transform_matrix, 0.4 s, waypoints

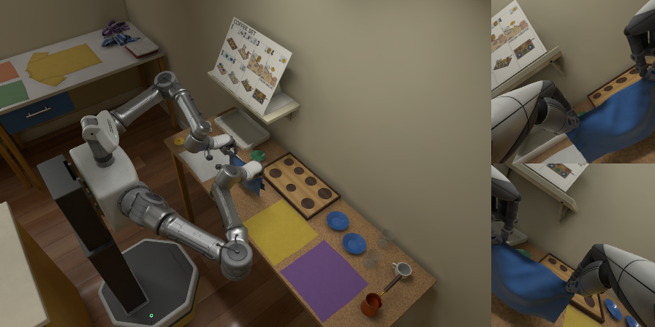R 572 -274 174, 34 8 -94, 94 1 35, 0, tips 18 45 135, 17 59 137, 7 48 68, -11 47 60. L 574 -98 172, 35 -8 -93, -94 2 -35, 0, tips 18 -48 134, 17 -62 135, 7 -49 68, -11 -47 60. Base. Camera -70 -1057 1360, 40 54 -74, 79 -61 -1
right matrix: -0.038 0.938 0.344 0.572 0.997 0.011 0.079 -0.274 0.070 0.345 -0.936 0.174; gripper: 0.000; thumb: 0.018 0.045 0.135; index: 0.017 0.059 0.137; middle: 0.007 0.048 0.068; ring: -0.011 0.047 0.060
left matrix: -0.050 -0.936 0.349 0.574 -0.997 0.023 -0.080 -0.098 0.067 -0.352 -0.934 0.172; gripper: 0.000; thumb: 0.018 -0.048 0.134; index: 0.017 -0.062 0.135; middle: 0.007 -0.049 0.068; ring: -0.011 -0.047 0.060
base: 0.000 0.000 0.000

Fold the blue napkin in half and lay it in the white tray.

right matrix: -0.037 0.946 0.323 0.595 0.997 0.013 0.077 -0.229 0.069 0.325 -0.943 0.174; thumb: 0.020 0.057 0.131; index: 0.020 0.043 0.131
left matrix: -0.040 -0.944 0.328 0.596 -0.997 0.016 -0.076 -0.052 0.066 -0.330 -0.942 0.172; thumb: 0.019 -0.061 0.128; index: 0.020 -0.047 0.130
